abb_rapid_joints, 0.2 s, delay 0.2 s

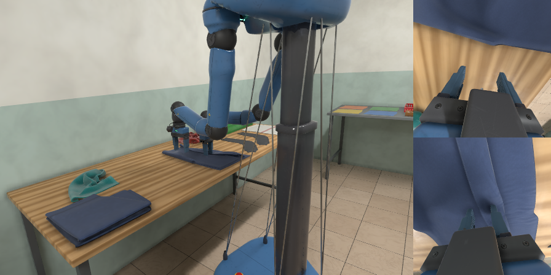R joints -28 14 78 0 -91 18, 468 -8 23, 0 0 -100, 17 -99 0, 36. L joints -3 3 106 0 -108 -77, 446 200 102, 0 0 -100, -98 -18 0, 69. Torso joints 757. Base. Camera -656 918 505, 75 -61 -26, -64 -76 -5
T_ROB_R: MoveAbsJ [-28.3,13.7,77.6,-0.2,-91.1,18.4], vmax, fine, tool0;
T_ROB_R: g_MoveTo 36.1;
T_ROB_L: MoveAbsJ [-2.6,2.7,105.7,-0.2,-108.5,-77.2], vmax, fine, tool0;
T_ROB_L: g_MoveTo 68.9;
Set_torso [756.7];
Set_base [0.0,0.0,0.0];

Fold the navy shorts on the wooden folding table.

T_ROB_R: MoveAbsJ [-27.8,13.4,77.9,-0.2,-91.2,18.0], vmax, fine, tool0;
T_ROB_R: g_MoveTo 23.1;
